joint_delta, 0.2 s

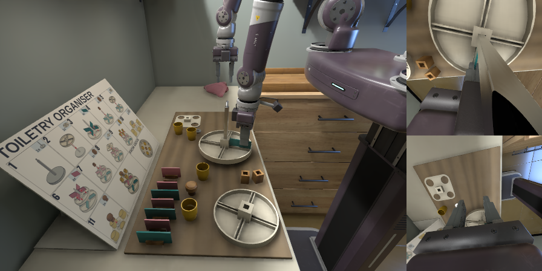R joints 20 42 -9 127 0 21 -110, 389 -308 209, 0 0 -100, -100 0 0, 42. L joints -42 50 25 96 0 9 26, 327 -56 66, 0 0 -100, -29 -96 0, 3. Torso joints 868. Base. Camera 437 529 449, 5 -85 -52, -100 -4 -2

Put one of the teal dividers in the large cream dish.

L500501499499500502500513 B500500500
